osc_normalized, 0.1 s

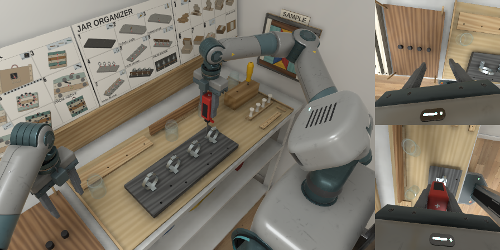R 549 -229 186, 0 -1 -100, -100 0 0, 42. L 564 356 185, 0 0 -100, 26 -97 0, 77. Base. Camera 13 413 887, 52 -51 -68, -70 -71 0

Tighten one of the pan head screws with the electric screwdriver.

[0.000, 0.000, 0.000, 0.000, 0.000, 0.000, 0.51, 0.000, 0.000, 0.000, 0.000, 0.000, 0.000, -0.20, 0.000, 0.000, 0.000]
